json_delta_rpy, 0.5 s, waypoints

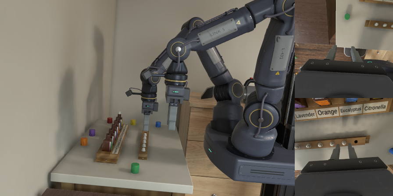R 439 -70 54, 0 0 -100, 0 -100 0, 26. L 362 279 172, 0 0 -100, -1 -100 0, 46. Base. Camera 434 1077 383, 1 -99 -17, -100 -2 8

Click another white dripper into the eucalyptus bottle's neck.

{"right": {"position": {"x": 0.2, "y": -1.2, "z": -24.3}, "rotation": {"roll": 0.1, "pitch": 0.0, "yaw": 0.0}}, "left": {"position": {"x": -0.5, "y": -0.1, "z": 0.1}}}
